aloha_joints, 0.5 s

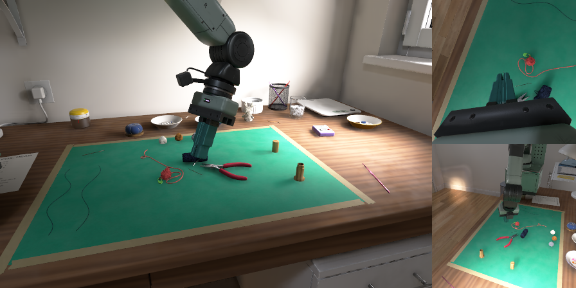R joints -9 67 2 70 -12 69 -14, 506 29 77, -38 -23 -90, -52 85 0, 2. Camera 411 -501 327, 22 89 -40, 97 -24 -1
[-0.165, 1.171, 0.040, 1.216, -0.212, 1.200, -0.239, 0.03]

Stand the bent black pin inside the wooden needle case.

[0.038, 1.047, 0.155, 1.339, -0.156, 0.722, -0.398, 0.00]
